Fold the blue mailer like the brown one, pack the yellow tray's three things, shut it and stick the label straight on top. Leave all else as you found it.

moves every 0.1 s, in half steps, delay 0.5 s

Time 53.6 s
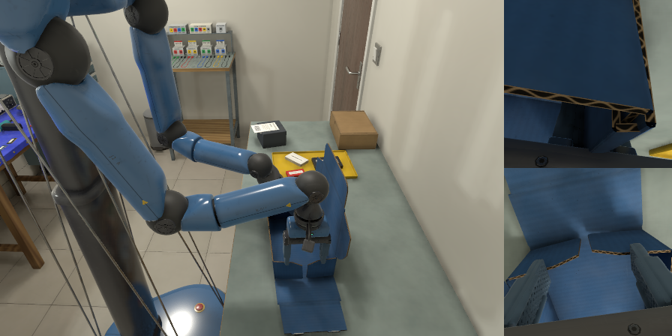C533 R528666395498600500400498497082e451615387 L532681456552585502496500600013e432620490

hold
hold
R494516511500500502460 L506528503
R497508520500502500460 L506524503
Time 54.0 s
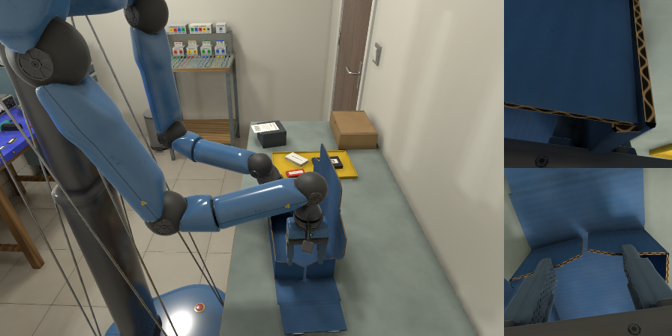C533 R528667395500600500400500497067e450616387 L532681456552585502496500600013e432620490

R496488514502514500460 L506522503
R494468499502530500500
R494470485500552500460 L506522503501500494508
R491490478500570502460
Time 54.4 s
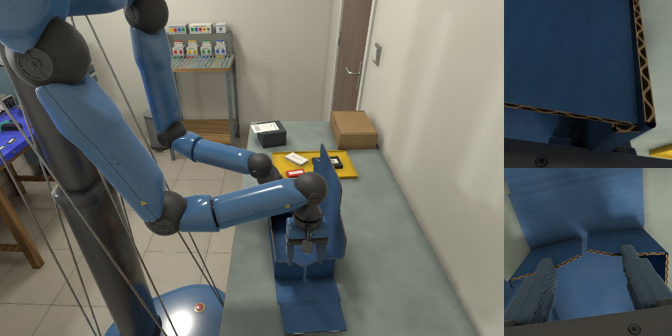C533 R528667396500600500400500497066e450615387 L532681456552585502496500600013e432620490

R490502476500578502466
R490504474500580502500
R488504474500580502500
R488502474500580500500
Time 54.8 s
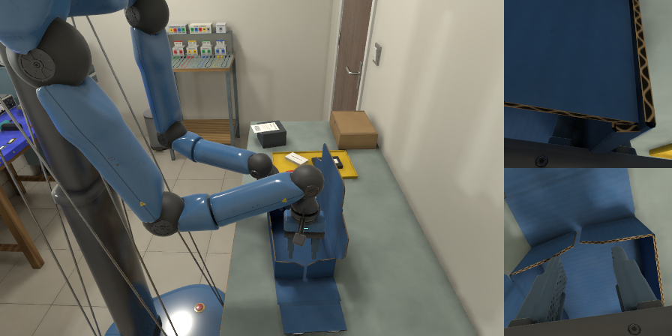C533 R527662397501600500401501514041e449616387 L532681456552585502496500600013e432621490

R490504474500580500500
R490506476500578502500
R491514480500570502500
R494524489500556500500
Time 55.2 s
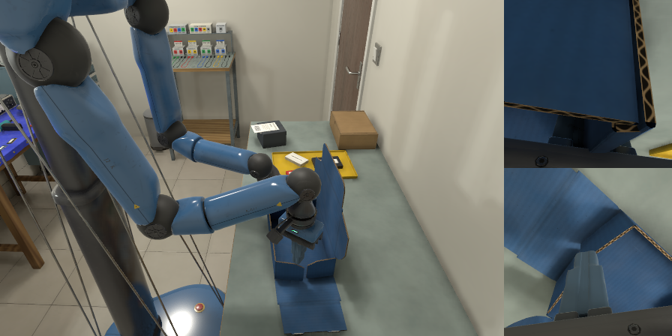C533 R523662391500600500425500567000e446617386 L532681456552585502496500600014e432620490

R496540516500532500500
R497548548500512502500
R496532576
R494512592
